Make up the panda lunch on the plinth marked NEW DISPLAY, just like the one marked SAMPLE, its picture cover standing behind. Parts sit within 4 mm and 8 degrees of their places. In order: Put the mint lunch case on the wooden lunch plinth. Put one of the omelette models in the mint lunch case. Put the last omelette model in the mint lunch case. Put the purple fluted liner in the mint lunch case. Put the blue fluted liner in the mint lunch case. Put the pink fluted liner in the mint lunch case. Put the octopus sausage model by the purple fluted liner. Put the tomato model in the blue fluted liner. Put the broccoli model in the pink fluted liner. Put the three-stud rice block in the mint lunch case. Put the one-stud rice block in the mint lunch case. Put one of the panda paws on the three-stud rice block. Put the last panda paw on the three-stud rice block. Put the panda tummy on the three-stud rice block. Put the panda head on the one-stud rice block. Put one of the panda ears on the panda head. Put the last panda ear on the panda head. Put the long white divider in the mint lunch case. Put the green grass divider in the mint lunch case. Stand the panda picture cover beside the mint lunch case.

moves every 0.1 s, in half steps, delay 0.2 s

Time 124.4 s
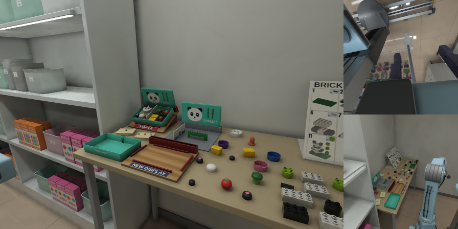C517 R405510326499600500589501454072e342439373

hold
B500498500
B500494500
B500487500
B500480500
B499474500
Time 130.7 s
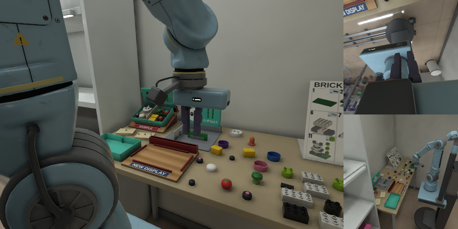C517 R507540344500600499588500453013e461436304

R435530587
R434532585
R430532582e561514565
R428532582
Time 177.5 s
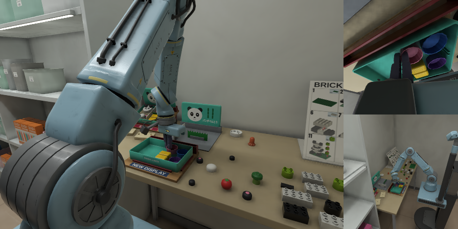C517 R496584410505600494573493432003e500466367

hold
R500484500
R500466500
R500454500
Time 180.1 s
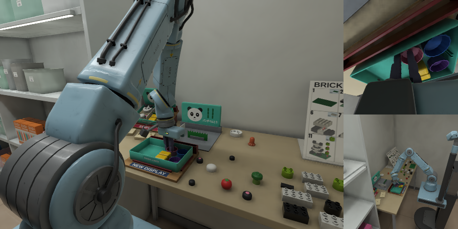C517 R496586411507600494572491432013e499467369

R498478500
R502460502
R519448506
R540450511500502502514
R569466515500506502500
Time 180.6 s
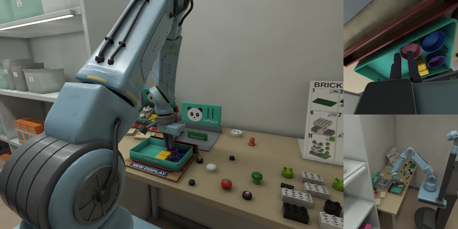C517 R496581411507600494572491431013e499465366

R589486521502508502500
R604498525502508502500
R606504525502508502500
R608506524502510502500
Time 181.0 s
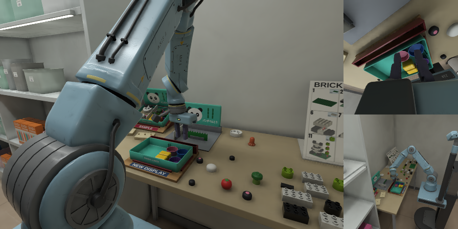C517 R509574414505600495570492429027e505464361

R606506525502510502500e556540499
R608504524504510501500e556544499
R608504524504510501500e553548501
R608504526502510502500e549552506
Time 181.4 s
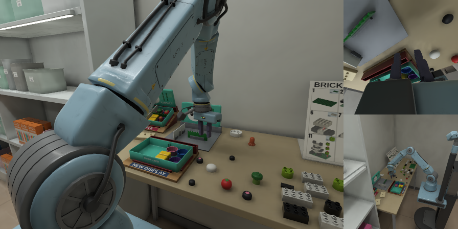C517 R533575419504600496565494424027e517471361

R604506527502510502500e546556510
R606506525502510502500e544564512
R606506525502508502500
R598508524504508499500
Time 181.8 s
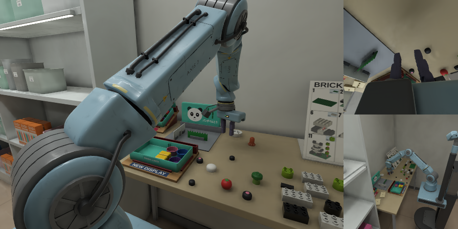C517 R556576425502600497559497419027e528483362

R585510521504508499500
R560514514502506500500
R537518509
R515512506
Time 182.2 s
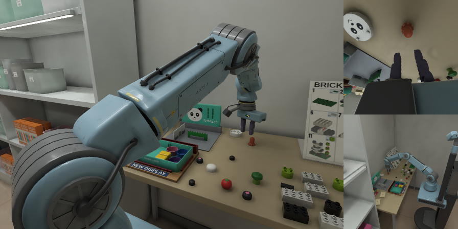C517 R577577430500600499554499416027e536498366

hold
R500500500
hold
hold
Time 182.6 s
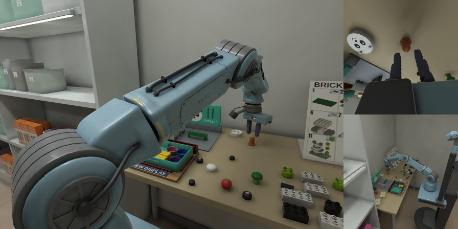C517 R582580431500600499553499415027e537505368

hold
R502518500
R502534500
R502534500
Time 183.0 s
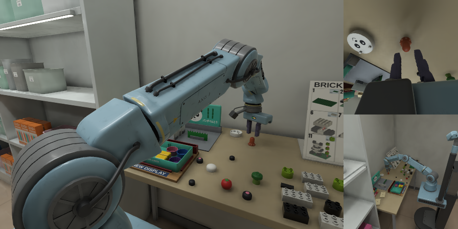C517 R582580431501600500553499415027e537505368

R501522496
R501514496
hold
hold
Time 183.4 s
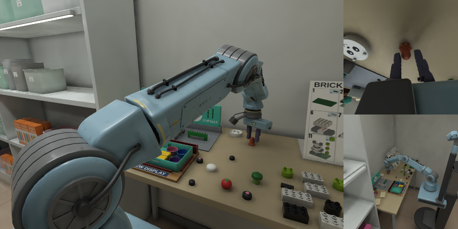C517 R583586430501600499553499415027e538508368

R500500500500500502485
hold
hold
hold
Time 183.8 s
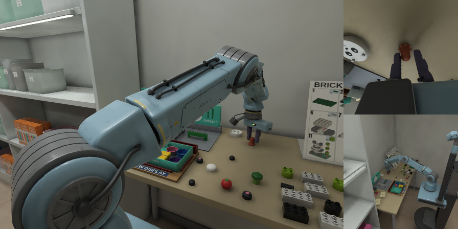C517 R583587430500600500553500415023e538508368

R498498500
R492486497500502500492
R479474491500504500500
R455470478500508500500
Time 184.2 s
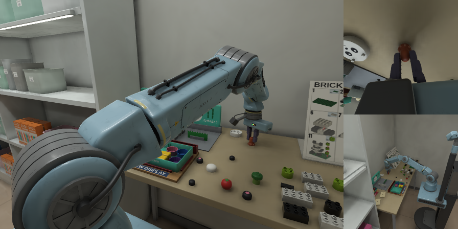C517 R582587430500600500553500415017e539508368

R433476464500512500500
R416478456500516500500e475408463
R407480451498518500500
R403480450498518500500
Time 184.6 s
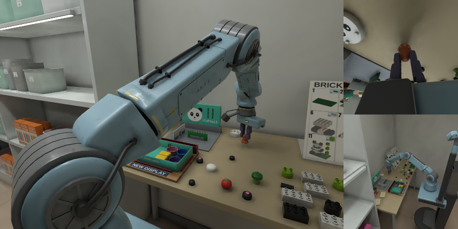C517 R571581425500600500547500412017e536495363

R401480452500518500500
R403480452500518500500
R405480452498518502500
R403482452498518502500
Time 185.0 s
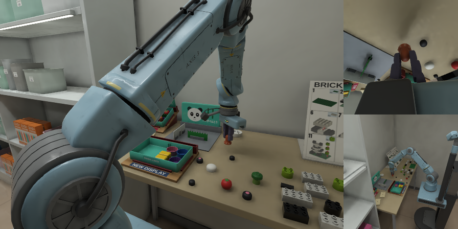C517 R550576414501600500534500406017e527476357

R405482452498516500500e447446477
R403480452500516500500
R403480452500518500500
R403482452500518502500
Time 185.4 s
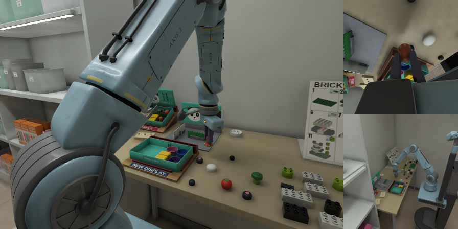C517 R529572404501600500521499402017e515463352

R405488454498518502500
R418502458498516500500
R433522466500512500500
R459534479
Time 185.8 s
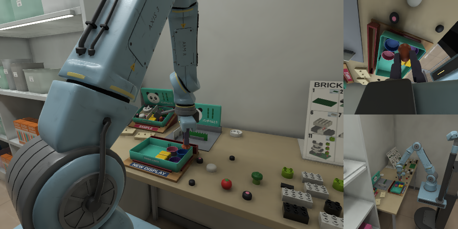C517 R509569393500600500507500400017e501453347

R483538490500502500500
R498526498
R500512502
hold
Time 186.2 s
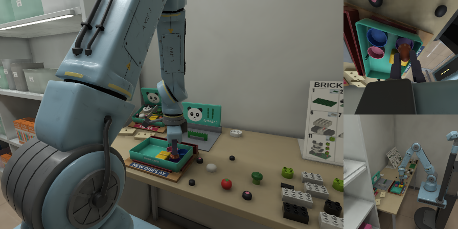C517 R501576389500600500503500400017e496453351

R500500500
hold
hold
R500510500
R500520500
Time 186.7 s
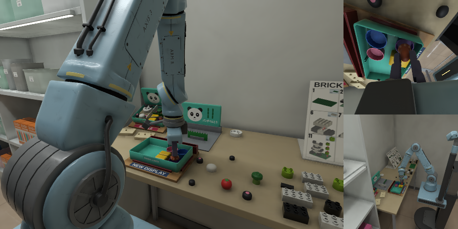C517 R501577389500600500503500400017e496454352

R500526500
R500526500
R500516500
R500506500
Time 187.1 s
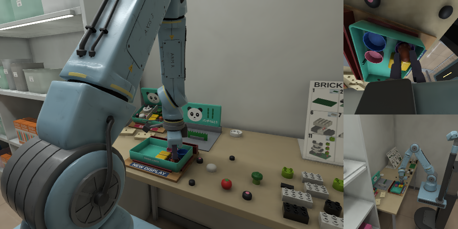C517 R501580389500600500503500400017e497456355

hold
hold
hold
R500500500500500500510
R500500500500500500505
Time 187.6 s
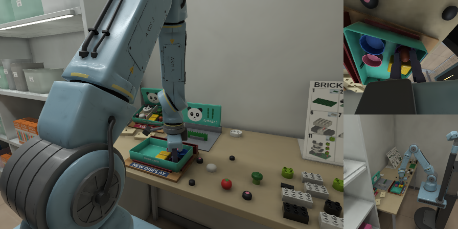C517 R501583389500600500503500400017e497457357

hold
hold
hold
R500496502
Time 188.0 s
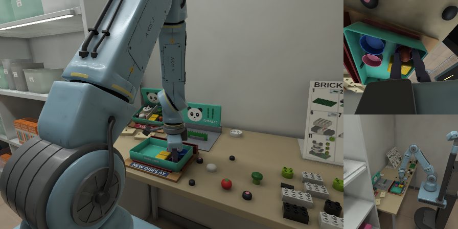C517 R501583389500600500503500400022e497457357

R501492504
R500478502
R506466497
R530468480e523482457
R560480462500500500513e538488453
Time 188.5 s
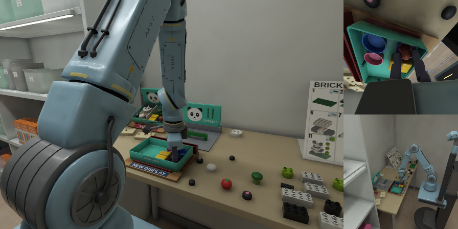C517 R501580390500600500503500400022e497456355

R578496450
R584504445
R586510445
R586510445
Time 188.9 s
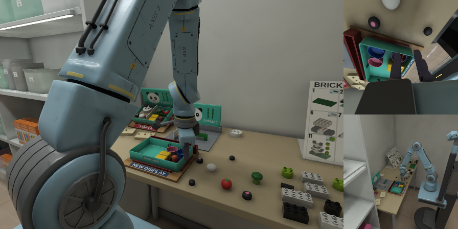C517 R512576383500600500503500400031e503453346

R578512450
R569516455
R549518470
R530518480
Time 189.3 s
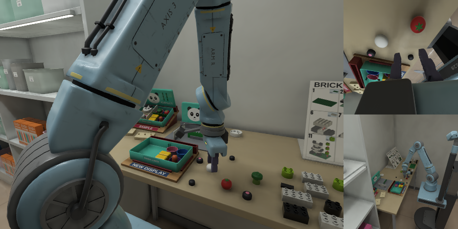C517 R530578371500600500503500400035e514454338

R513512490
hold
hold
hold
